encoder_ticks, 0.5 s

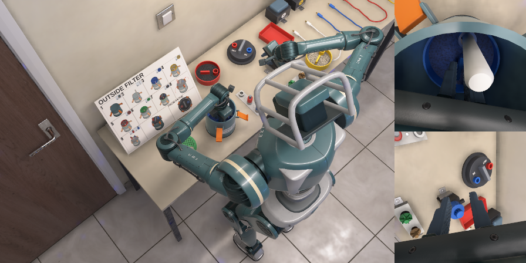R joints 83 76 -86 135 -123 78 -28, 423 -294 212, 52 -8 -85, 85 4 52, 30. L joints 72 15 -91 96 -108 86 -8, 401 -3 73, 1 1 -100, -100 1 -1, 12. Torso joints 429. Base. Camera -220 553 1655, 36 -25 -90, -65 -76 -5
2997,2910,1064,3586,644,2936,1730,30,2866,2217,1007,3140,814,3028,1953,12,429,0,0,2048

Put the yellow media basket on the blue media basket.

2974,3095,1077,3539,674,2895,1443,30,2951,2226,1078,3190,908,3118,1976,22,429,0,0,2048
